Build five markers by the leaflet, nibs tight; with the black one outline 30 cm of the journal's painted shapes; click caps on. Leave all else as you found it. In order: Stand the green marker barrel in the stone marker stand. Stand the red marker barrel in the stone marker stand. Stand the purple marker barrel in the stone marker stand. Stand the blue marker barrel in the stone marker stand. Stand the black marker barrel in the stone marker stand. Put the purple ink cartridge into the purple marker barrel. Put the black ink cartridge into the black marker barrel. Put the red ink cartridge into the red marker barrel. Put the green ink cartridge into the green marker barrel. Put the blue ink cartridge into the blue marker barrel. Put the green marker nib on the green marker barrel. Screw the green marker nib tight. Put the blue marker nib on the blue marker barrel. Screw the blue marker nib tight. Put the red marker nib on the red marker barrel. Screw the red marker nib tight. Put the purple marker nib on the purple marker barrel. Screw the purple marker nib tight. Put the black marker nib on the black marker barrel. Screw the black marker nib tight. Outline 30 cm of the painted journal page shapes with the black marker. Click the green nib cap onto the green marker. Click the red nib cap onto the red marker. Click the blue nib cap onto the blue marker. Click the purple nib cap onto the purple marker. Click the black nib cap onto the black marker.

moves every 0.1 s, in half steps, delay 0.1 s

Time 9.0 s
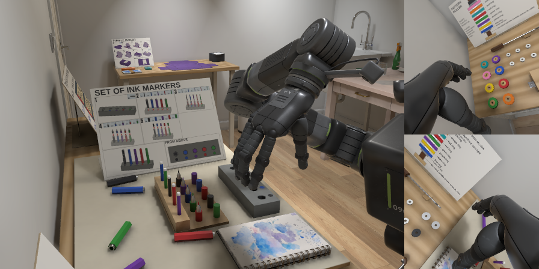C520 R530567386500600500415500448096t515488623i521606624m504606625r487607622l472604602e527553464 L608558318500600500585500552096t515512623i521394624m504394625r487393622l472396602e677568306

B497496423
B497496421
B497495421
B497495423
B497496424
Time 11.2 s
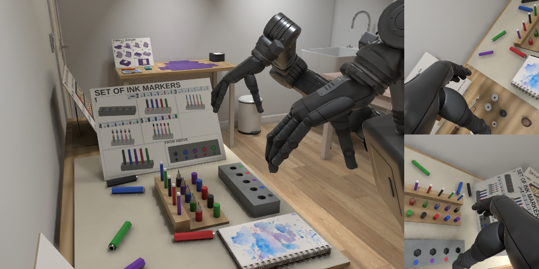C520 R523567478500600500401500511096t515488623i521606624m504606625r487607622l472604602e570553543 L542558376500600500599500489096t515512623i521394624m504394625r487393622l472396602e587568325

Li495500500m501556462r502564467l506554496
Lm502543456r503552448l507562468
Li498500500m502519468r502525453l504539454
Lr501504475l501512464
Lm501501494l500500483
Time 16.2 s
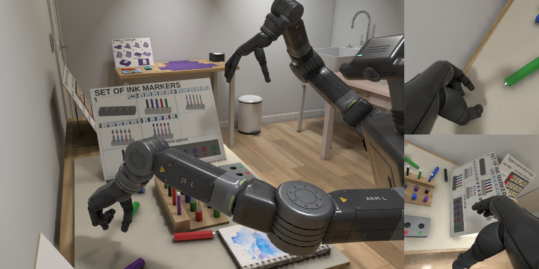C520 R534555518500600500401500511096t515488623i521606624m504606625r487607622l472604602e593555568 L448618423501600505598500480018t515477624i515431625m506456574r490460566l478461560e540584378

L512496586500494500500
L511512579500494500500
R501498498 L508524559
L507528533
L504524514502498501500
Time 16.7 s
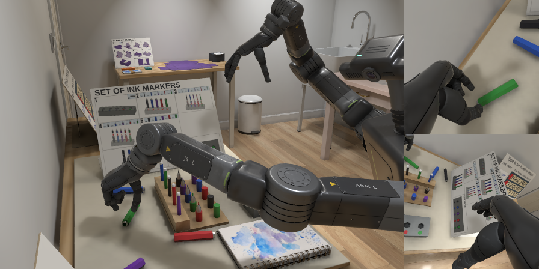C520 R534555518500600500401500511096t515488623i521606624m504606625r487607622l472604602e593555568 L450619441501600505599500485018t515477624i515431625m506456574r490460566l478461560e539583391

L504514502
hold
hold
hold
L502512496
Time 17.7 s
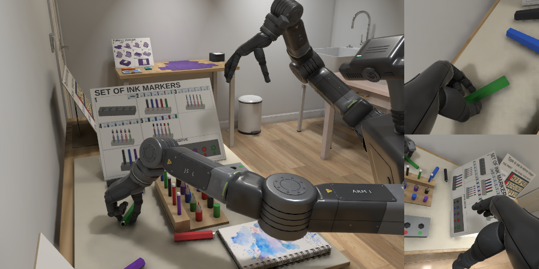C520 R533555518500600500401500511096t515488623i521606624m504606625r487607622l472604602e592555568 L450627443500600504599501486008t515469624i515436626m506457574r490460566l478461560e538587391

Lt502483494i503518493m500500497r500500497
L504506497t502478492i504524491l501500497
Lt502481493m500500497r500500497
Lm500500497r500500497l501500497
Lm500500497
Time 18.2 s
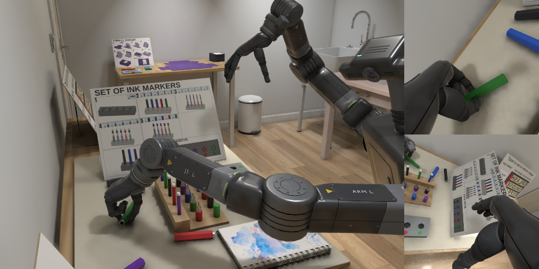C520 R533556518500600500401500511096t515488623i521606624m504606625r487607622l472604602e592555568 L450628443500600504599501486004t516466623i515437625m506456571r490460562l479461557e538588391

L505498498t501486495i503519493m500500497r500500497l501499498
L505484498t501488496i503517494m500500497r500500497l500500498e500486509
L507464499496504500500t500490497i502515495m500500497l500500498
L508444502487512502500i502513496m500500497r500499497l500500498
L513436509479518505500t501489497i502512497m500500497l500499498
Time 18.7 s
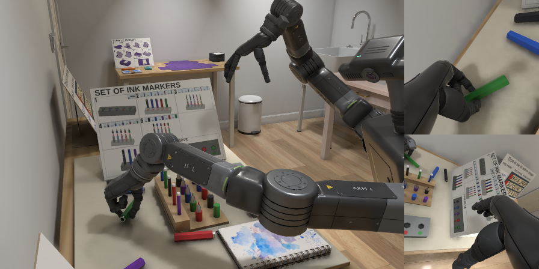C520 R533555518500600500401500511096t515488623i521606624m504606625r487607622l472604602e592555567 L450624443500600502599500484005t515468623i516439624m507456566r490460559l479460553e538585391

L516430513474524506500t501489497i502511497m500499498
L521426516473526508500i502510497m500499498r499499499l500499499
L527426522472526510500i501509497r499498499l500499499
L536430526471526511500t501489497
L543436530471528511500e513456509
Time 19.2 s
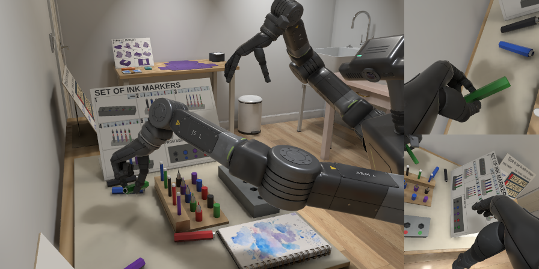C520 R533555518500600500401500511096t515488623i521606624m504606625r487607622l472604602e592555567 L455606447492598480593501464006t515469624i516439625m507455563r490458556l478459551e540576396

L547442535473528512500e512458507
L552448538473528515500e511464501
L558458541473526515500i501508497
L559462542474526518500
L563468544476526519500
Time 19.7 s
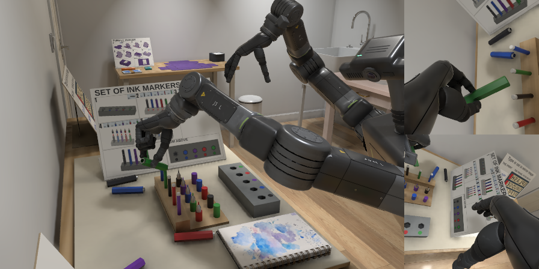C520 R533556518500600500401500511096t515488623i521606624m504606625r487607622l472604602e592555568 L466593456473588461582500442006t515468624i516439624m507455563r490458556l478459551e543566396

L566474546478526520500
L568480546478528520500
L568484546478528520500
L568490546480526521500
L568494546480526523500e509480512
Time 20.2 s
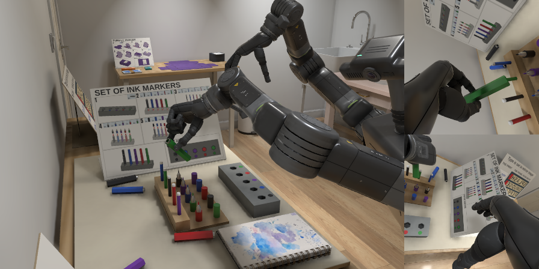C520 R533555518500600500401500511096t515488623i521606624m504606625r487607622l472604602e592555567 L482587468448572454566500424006t515468624i516439624m507455563r490458556l478459551e545560396

L568498546482526524500e510480510
L569500545484528525500e509482512
L569506545486528526500e509484516
L569508545486526526500e507488520
L567512544487526527500e505494528
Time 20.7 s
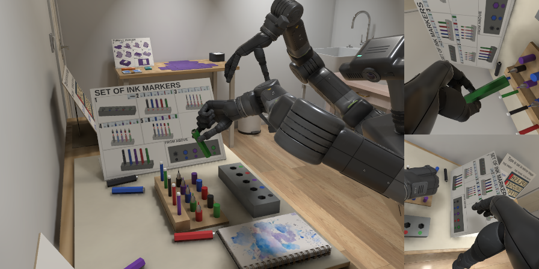C520 R533555518500600500401500511096t515488623i521606624m504606625r487607622l472604602e592555567 L498587480423550460546500411006t515468624i516439624m507455563r490458556l478459551e548554399

L567514544489526528500e503498524
L565522543490528526500e502502529
L564524542492528527500e503502531
L561530538493526530500e503504536
L559534537493526530500e498516540
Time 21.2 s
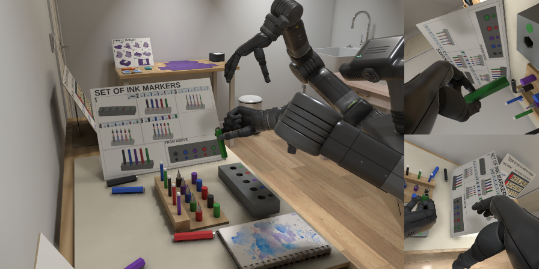C520 R533556518500600500401500511096t515488623i521606624m504606625r487607622l472604602e592555567 L513591493406526477524500403006t515468624i516439624m507455563r490458556l478459551e549553406

L550538530494524527500e485540531
L537540520497520521500e474556518
Re504498502 L524538511499516515500e476558510
L513530505499510511500e483546506
L508520502e488534505
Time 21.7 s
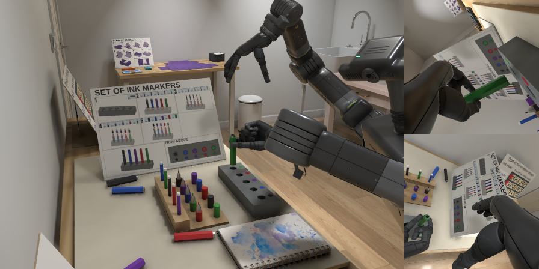C520 R533555518500600500401500511096t515488623i521606624m504606625r487607622l472604602e592555567 L522601499400507494506499400006t515468624i516439624m507455563r490458556l478459551e546562412

hold
hold
L501496498502500501500
hold
hold
hold
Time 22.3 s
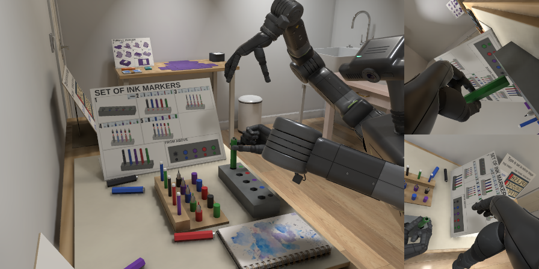C520 R534555518500600500401500511096t515488623i521606624m504606625r487607622l472604602e593555567 L523603500400505495505500400006t515468624i516439624m507455563r490458556l478459551e544567412

hold
L499498497
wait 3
L502498496
L504500497505502503500
L506502497511504504500
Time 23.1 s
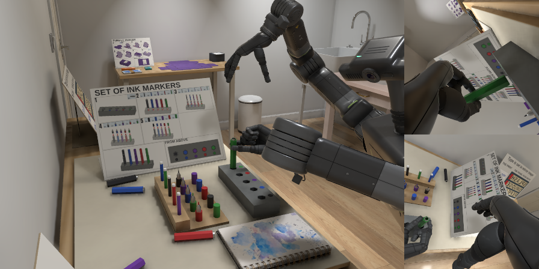C520 R533555518500600500401500511096t515488623i521606624m504606625r487607622l472604602e593555567 L523603500400505495505500400006t515468624i516439624m507455563r490458556l478459551e544567412

L505504498510504503500
L504504497e491526495
L501504498e491530495
L501506498502500501500e491530495
L501504498e495518497
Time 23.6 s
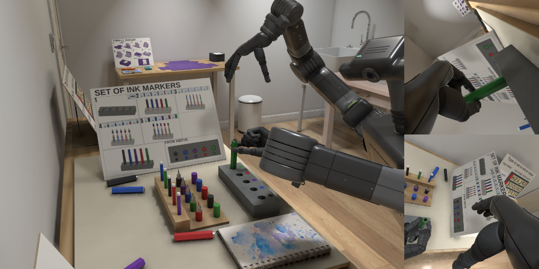C520 R533555518500600500401500511096t515488623i521606624m504606625r487607622l472604602e593554567 L523604500400504497503505400006t515468624i516439624m507455563r490458556l478459551e542572411

L502506496
L502506496
L502510496
L503510499
L501508498
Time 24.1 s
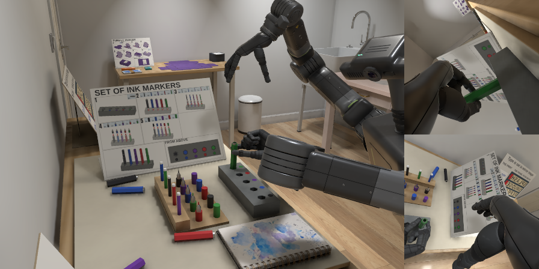C520 R533555518500600500401500511096t515488623i521606624m504606625r487607622l472604602e593554567 L523606500400503497503506400006t515468624i516439624m507455563r490458556l478459551e541575411

L501508498
L501508498t502489496i501508498
L503510499
L503508499
L501506498
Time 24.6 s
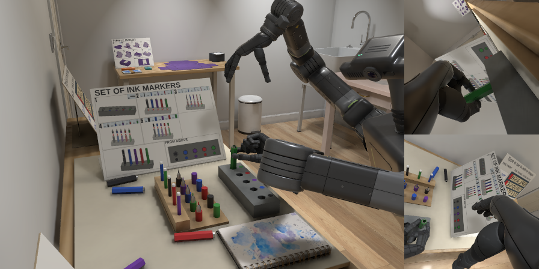C520 R533555518500600500401500511096t515488623i521606624m504606625r487607622l472604602e593554567 L523609500400503497503506400006t515468623i515438625m507455563r490458556l478459551e541577412

hold
hold
L504496497
hold
Lt501495499i501505499
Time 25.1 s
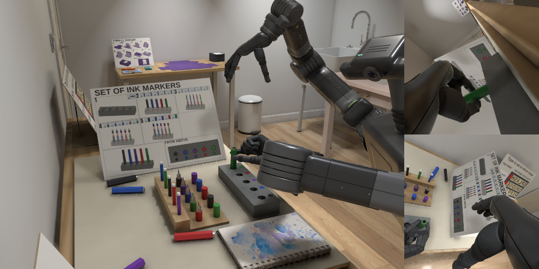C520 R533555518500600500401500511096t515488623i521606624m504606625r487607622l472604602e593554567 L523610500400503497503506400006t516467623i515438625m507455563r490458556l478459551e541578412

Lt499500500i500501500
Lt500501500i500499500
Lt500501500i500498500
Lt500502500i500498500
L501498498i500498500
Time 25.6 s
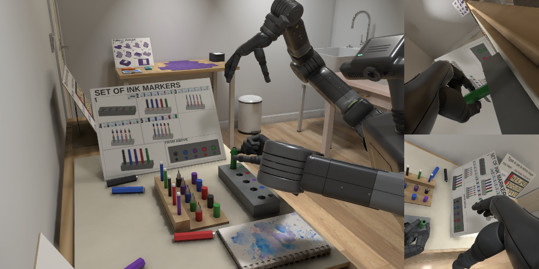C520 R533555518500600500401500511096t515488623i521606624m504606625r487607622l472604602e593554567 L523610500400503497503506400009t515469624i515436625m507455563r490458556l478459551e541578412

Lt500502500m500500501
Lt500503500i500498500m500501505r500502503l501502503
Li500498500m500502507r500502506l501502505
L504496497t500503501m500502508r500501505l500501504
L514494499m500500504r500500503l500501502e497510501
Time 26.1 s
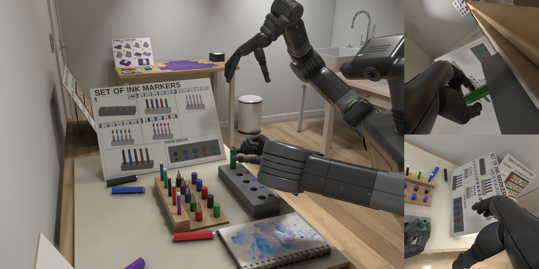C520 R533555518500600500401500511096t515488623i521606624m504606625r487607622l472604602e593554567 L523610500400503497503506400013t515473624i515433625m507457568r490460560l479461555e541578412

L529488498m499499504r500500502l500500502e496522503
L544476490500500496500m500500502r500500502e497512501
L551464478500500488500m500500502r500500502
L536460447499498481500m500500502r500500502l501500502
L513464418498498474500r500500502
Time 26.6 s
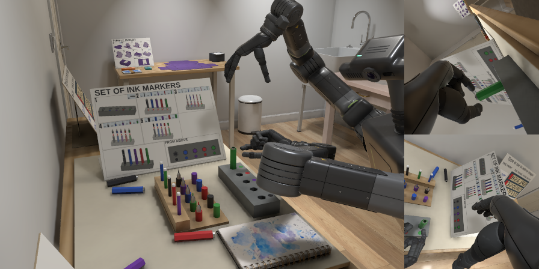C520 R533555518500600500401500511096t515488623i521606624m504606625r487607622l472604602e593554567 L532606497400509498503505400014t515474625i515432625m507457573r490459563l478461557e541579412

L488476397499498472500r500500502e493486380
L470488392500498470500l500500501e503492365
L458498393500496470500l500500501e513502356
L454502397500498470500e527506355
L450506400500498470500
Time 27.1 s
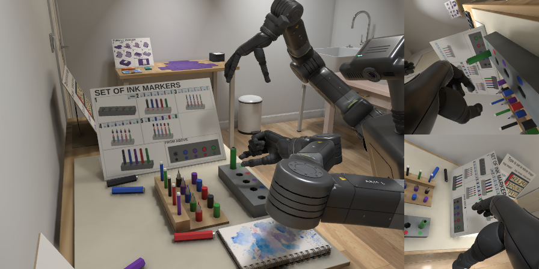C520 R533555518500600500401500511096t515488623i521606624m504606625r487607622l472604602e593554567 L527603472406533496506504400015t515474625i515432625m506457574r490459566l479461559e541577383

L447508400500498470500
L446512402500498470500
L446516402500496470500
L445520406500496470500e561510410
L444526407499498472500e559506425
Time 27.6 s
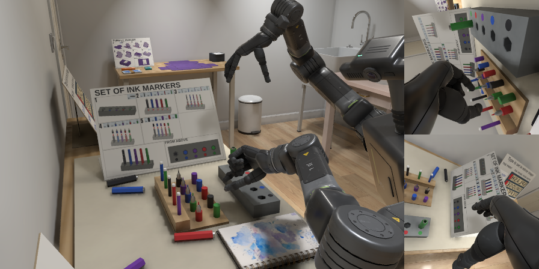C520 R533555518500600500401500511096t515488623i521606624m504606625r487607622l472604602e593554568 L514608447417556494509502400015t515474625i515432625m506457574r490459566l479461559e553580350

L443530412501498473500
L449536419501496473500
L458540436502496476500
L470542451502498480500
L483536472501500487500
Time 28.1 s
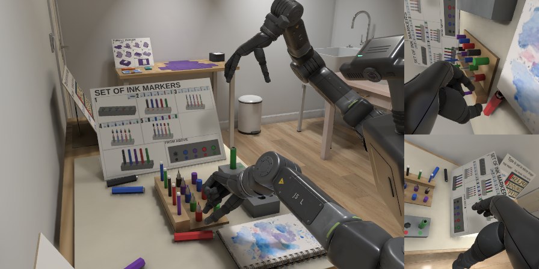C520 R533555518500600500401500511096t515488623i521606624m504606625r487607622l472604602e593554568 L501617427432573493511501401015t515474625i515432625m506457574r490459566l479461559e565583336

L492526486499500493500
L497514496
L501504498
hold
hold
